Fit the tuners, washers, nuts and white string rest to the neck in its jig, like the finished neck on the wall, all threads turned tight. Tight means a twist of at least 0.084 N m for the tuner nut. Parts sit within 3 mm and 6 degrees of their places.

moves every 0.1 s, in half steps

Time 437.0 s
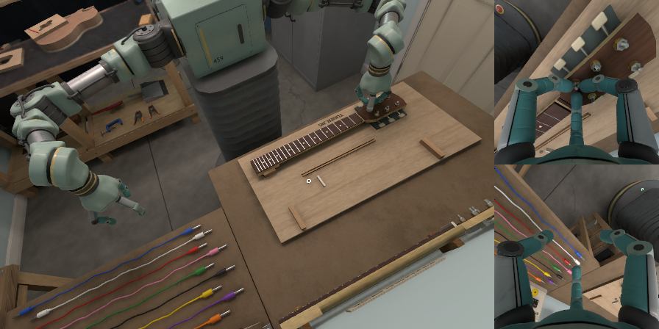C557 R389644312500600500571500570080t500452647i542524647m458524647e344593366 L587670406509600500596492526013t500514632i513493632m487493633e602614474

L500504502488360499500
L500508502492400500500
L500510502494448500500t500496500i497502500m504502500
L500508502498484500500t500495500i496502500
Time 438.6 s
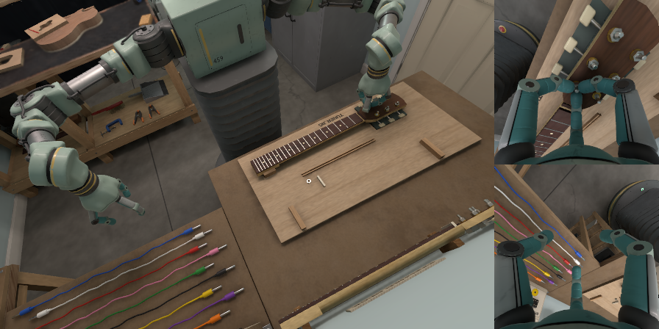C557 R389644312500600500571500570080t500452647i542524647m458524647e344593366 L587672406509600500598491484008t500512632i511494632m491494632e602613474

L502500502514648501500
L502500504512646499500
L502500502512646499500
L502502502514648499500
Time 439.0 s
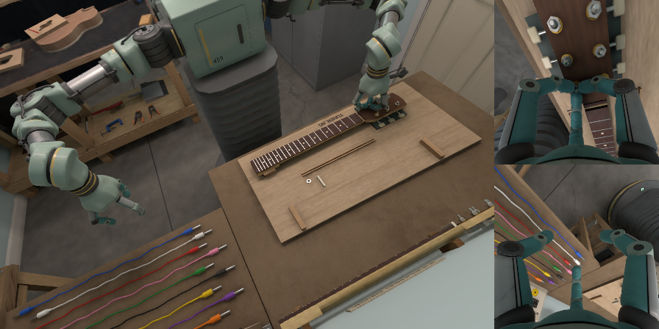C557 R389644312500600500571500570080t500452647i542524647m458524647e344593366 L587672406510600500551495414008t500512632i511494633m491494632e603609474

L502502502514648499500
L502502502514648499500
L502500502514648499500
L502500502516648499500
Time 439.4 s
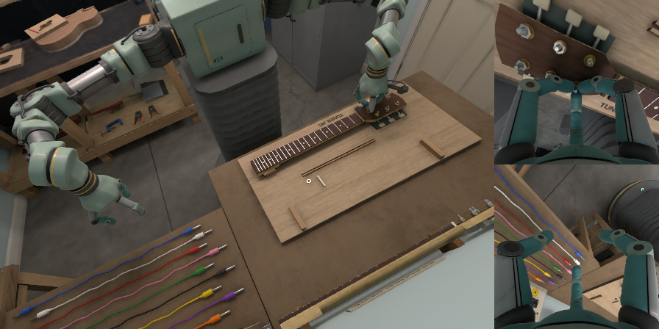C557 R389644312500600500571500570080t500452647i542524647m458524647e344593366 L587672406510599500467503406008t500511632i511494633m490494632e603607473

L502502502516648499500
L502502500516646499500
L502502500514646501500
L502502500514648501500
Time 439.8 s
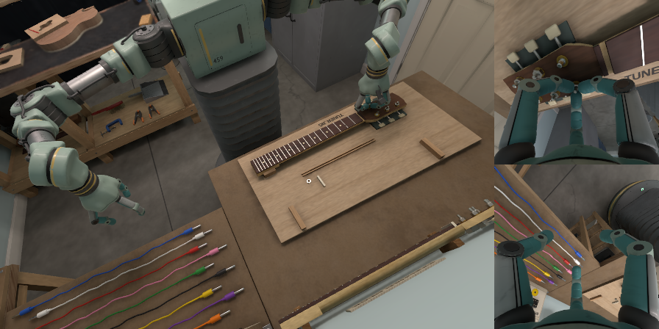C557 R389644312500600500571500570080t500452647i542524647m458524647e344593366 L587672406511599500407510464008t500511632i511493633m490494632e603605473

L502502500516648501500
L502502500516648499500
L500502500516648499500
L500502500516648499500t500494497i491506493m509506493
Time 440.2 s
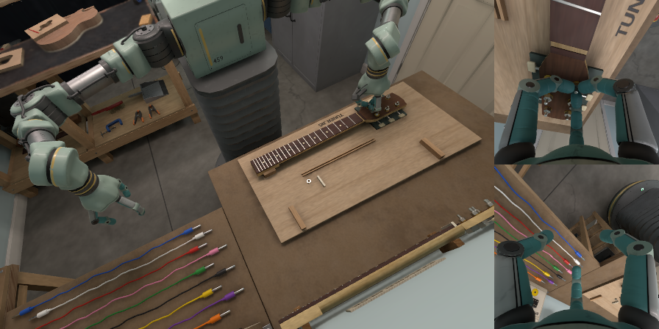C557 R389644312500600500571500570080t500452647i542524647m458524647e344593366 L587672406511599500413509549008t500512632i510494632m490494633e604602472

L500502502514640499500
L500502502510600501500
hold
hold
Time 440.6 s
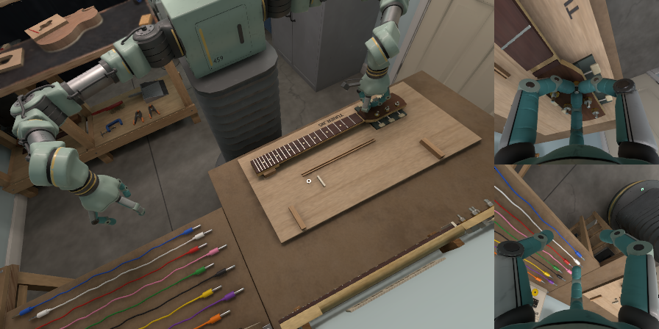C557 R389644312500600500571500570080t500452647i542524647m458524647e344593366 L587672406511599500460505592008t500512632i510494632m490494633e604601472

hold
hold
L500498502t500495498i494504496m507504495
L500494502500492500500t500498499i498501498m503501498
L500490500496452500500t500501500i501500500m499500500e500496492
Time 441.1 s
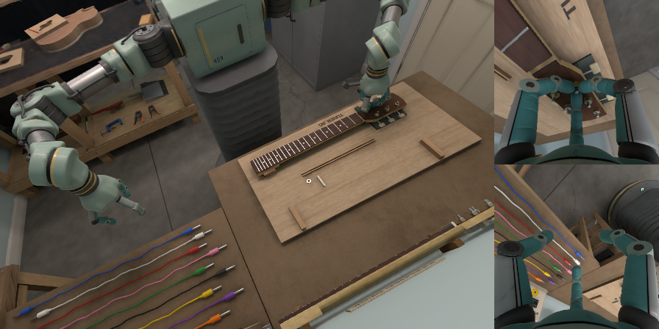C557 R389644312500600500571500570080t500452647i542524647m458524647e344593366 L587672406511599500461504592008t500511632i510494632m490494633e604601472

L500484500490404499500t500503500i502499500m498499500e500500496
L500484500484368499500e500502500
L498490502484356499500t500501500i501499500m498499500
L500496504484354499500
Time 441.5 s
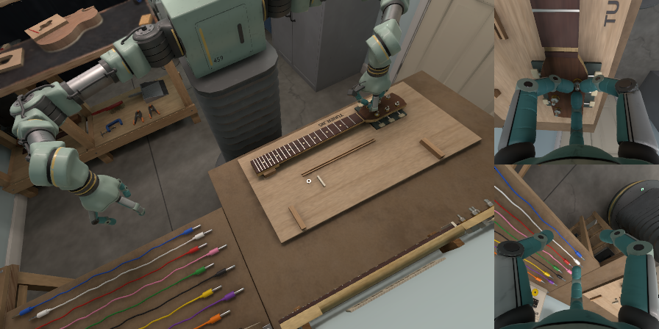C557 R389644312500600500571500570080t500452647i542524647m458524647e344593366 L587670406511599500414510550012t500514632i512493632m488493633e604601472

L500498502484354499500
L500500502484352499500i500500501
L500498502484352499500
L500498502482352501500t500501500
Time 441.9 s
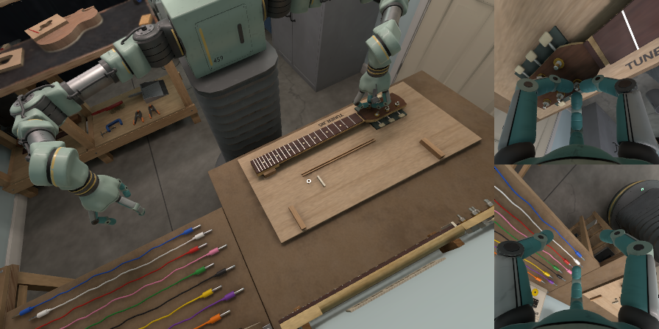C557 R389644312500600500571500570080t500452647i542524647m458524647e344593366 L587670406511599500407511466012t500514633i512493633m488493633e604604472

L500498502482354499500
L500498502484354499500
L500498502484354499500
L500498502484352501500
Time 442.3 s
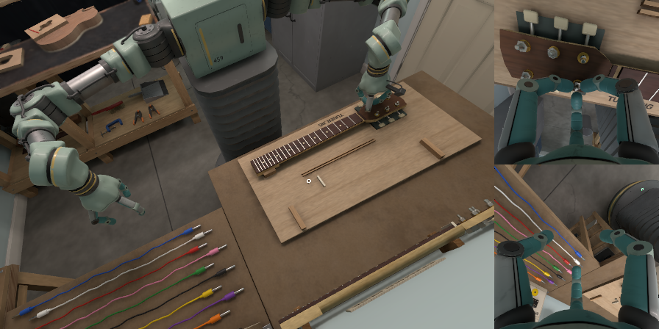C557 R389644312500600500571500570080t500452647i542524647m458524647e344593366 L587670406511599500466504406013t500515633i512493633m488493633e603606473

L500498502482352501500
L500498502484352499500
L498498502484354499500
L498498502484354499500
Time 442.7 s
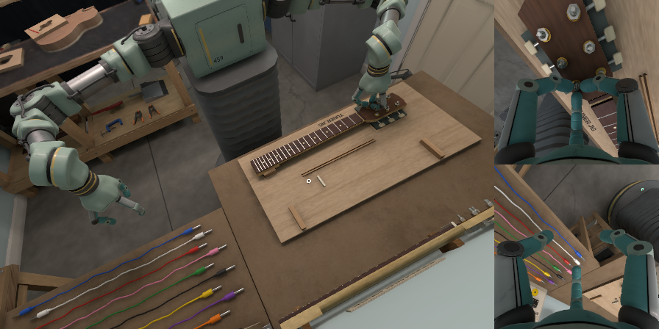C557 R389644312500600500571500570080t500452647i542524647m458524647e344593366 L588670406511599500550495413013t500515633i512493633m488493633e603609473

L498498502484354499500e498514496
L500498502484352501500
L500498502484352501500
L500498502484352499500
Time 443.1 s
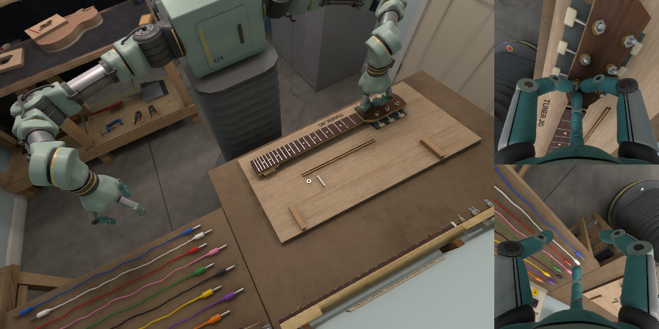C557 R389644312500600500571500570080t500452647i542524647m458524647e344593366 L587670406511599500598490483013t500515633i512493633m488493633e602612474

L500498502484352499500
L500500502484354499500
L500504502484362499500
L500512502488402499500
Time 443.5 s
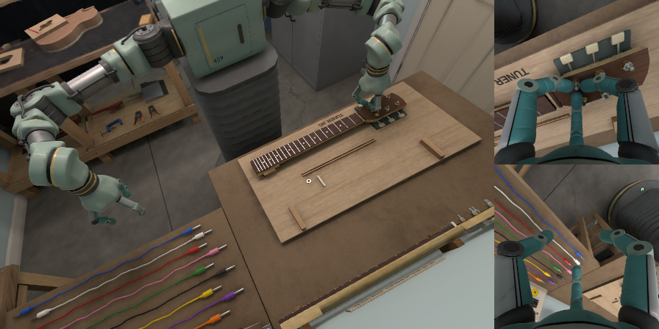C557 R389644312500600500571500570080t500452647i542524647m458524647e344593366 L587671406511599500577491563013t500515633i512493633m488493633e601616474

L500516502494446500500t500496500i496502500m504502500
L500512504t500495500i495503500
Lt500495500m504502500
Lt500498498i496502497m503502498
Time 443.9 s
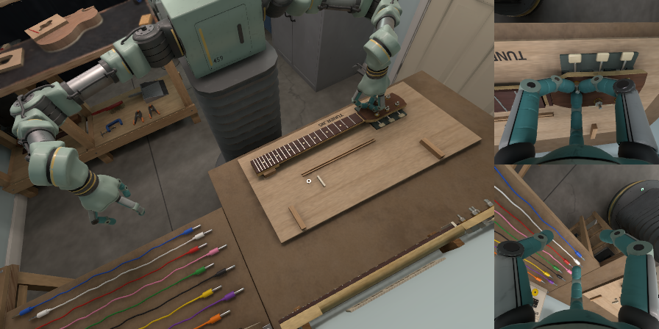C557 R389644312500600500571500570080t500452647i542524647m458524647e344593366 L587672406511599500559493580008t500512633i510494634m490494633e601618474

L500504502502510502500t500497497i495503495m505503496
L500504502506548500500
L500504502510594501500i495503496
L500502504514630501500
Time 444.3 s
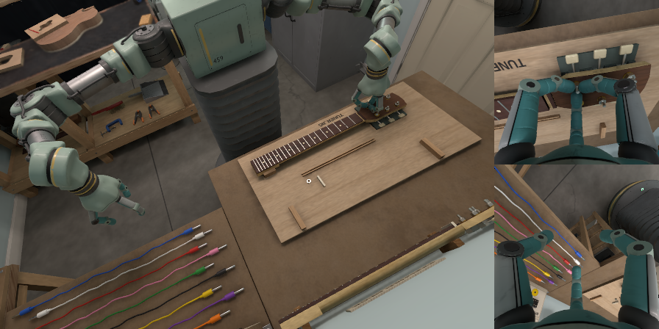C557 R389644312500600500571500570080t500452647i542524647m458524647e344593366 L587672406511599500575492565008t500513632i510494633m490494632e601617474

L500502504516644501500
L502502502516646501500
L502502502516646499500
L502502502516646499500
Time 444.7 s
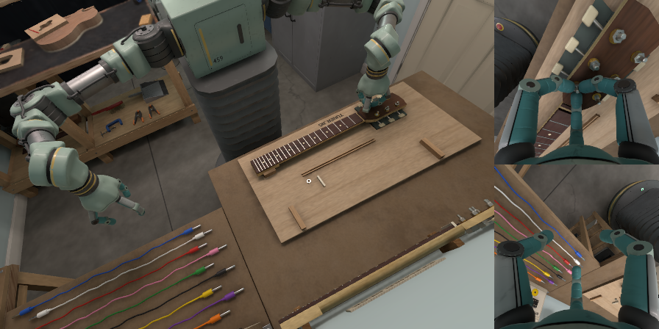C557 R389644312500600500571500570080t500452647i542524647m458524647e344593366 L587673406511599500599489487008t500512632i511494633m491494631e602613474

L502502502516646499500t500496498i493503496
L502502502516646501500i492504495m505504497
L502502502516648501500t500495497m506504496
L502502502516648501500t500495497i491505494m507505496
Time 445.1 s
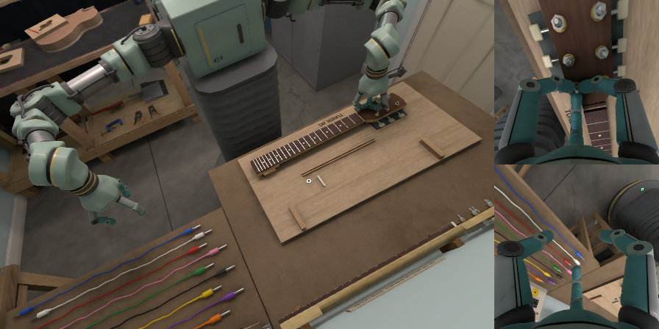C557 R389644312500600500571500570080t500452647i542524647m458524647e344593366 L587673406511599500556494417008t500512632i510494633m491494632e603610473

L502502502516648499500t500494497i490505493m508505495
L502502502516646499500
L502504502516644501500t500494496i489506491m509507493
L502504502514628501500
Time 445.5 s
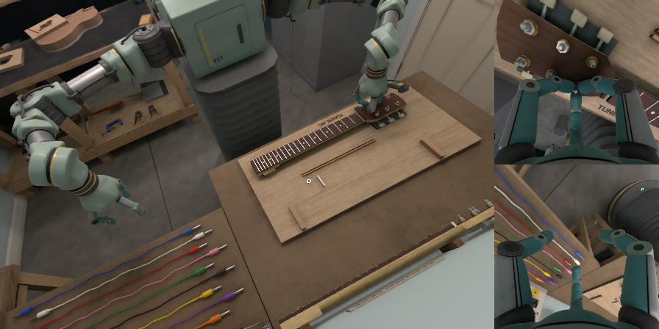C557 R389644312500600500571500570080t500452647i542524647m458524647e344593366 L587673406511599500475503403008t500512632i510493633m491493632e603607473

L502504502512610501500t500493496i487507490m511508492
L502502502510594501500
L502502500510588501500t500492496i486508489m512509490
L502502500510588501500
